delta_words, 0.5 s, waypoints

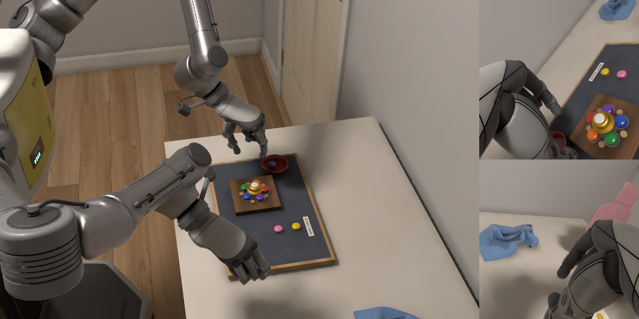R 9 925 695, 35 94 -6, 67 -29 -68, 10, tips 17 32 122, 18 70 124, 7 46 80, -11 43 71. L 6 955 1071, 13 99 -3, -93 13 35, 30, tips 13 -19 134, 16 -82 136, 7 -48 76, -11 -43 69. Base. Camera 1082, -1 68 74, 100 2 0

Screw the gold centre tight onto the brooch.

R away 1 open 1t500500500i500500500m500500500r500500500 L left 24 up 67 away 73 cw 11 tipright 12 open 1t500500500i500500500m499501504r500500502 B500500500
